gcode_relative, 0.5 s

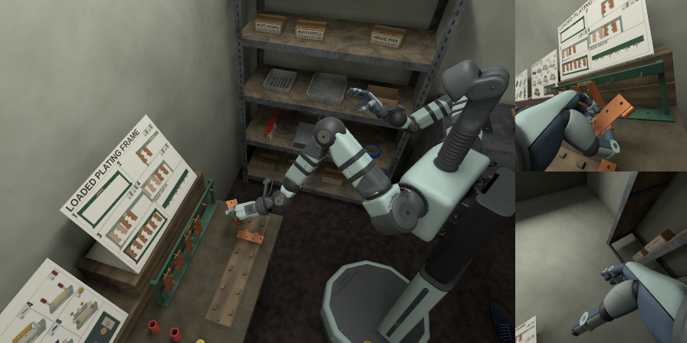R 479 -177 335, 38 91 17, 83 -41 37, 81, tips 13 -10 103, 18 89 104, 3 90 105, -11 90 102. L 520 438 112, 56 9 -82, -26 -92 -28, 22, tips 13 -15 91, 14 -63 91, 5 -37 54, -8 -36 48. Base. Camera -70 869 1103, 50 -47 -73, -68 -73 -1

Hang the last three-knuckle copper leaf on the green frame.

T1 G91 G1 X0.1 Y-0.3 Z-0.1
T2 G91 G1 X28.3 Y32.4 Z3.4 A-13.8 B-38.6 C30.1 S7.5
